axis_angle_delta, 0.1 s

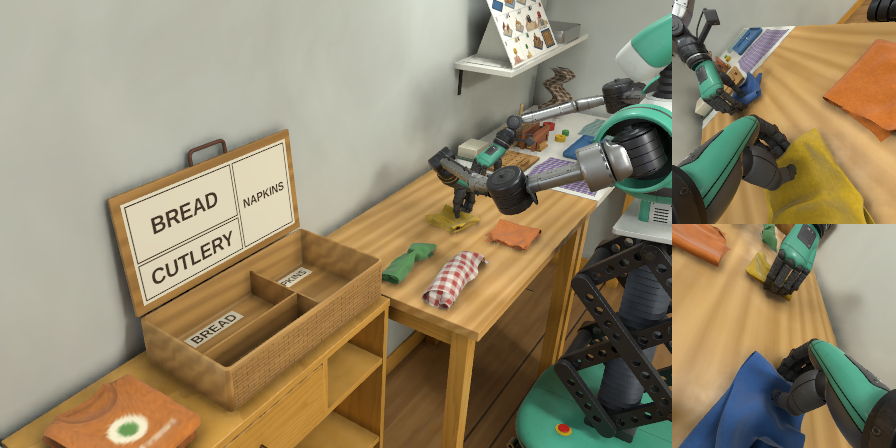R 553 -217 816, 0 -4 -100, 43 90 -3, 22, tips 15 28 124, 21 67 126, 4 63 126, -12 64 122, -27 66 109. L 528 26 816, 1 3 -100, 22 97 3, 22, tips 15 -29 125, 21 -68 126, 4 -64 125, -13 -62 122, -28 -66 109. Base. Camera -218 1688 1712, 53 -71 -46, -80 -59 0

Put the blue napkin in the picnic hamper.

right position: -0.1 -0.3 -0.2; rotation: -0.82 0.53 0.21 0.4; gripper: 1.3; thumb: 0.0 0.4 0.0; index: 0.0 -0.6 0.0; middle: 0.0 -0.6 0.0; ring: 0.0 -0.5 0.0; little: 0.0 -0.5 0.0
left position: 0.1 0.4 -0.4; rotation: 0.99 -0.12 0.02 0.7; gripper: 1.1; thumb: 0.0 -0.5 0.0; index: 0.0 0.8 -0.1; middle: 0.0 0.5 0.0; ring: 0.0 0.6 0.0; little: 0.0 0.5 0.0
base: 0.0 0.0 0.0
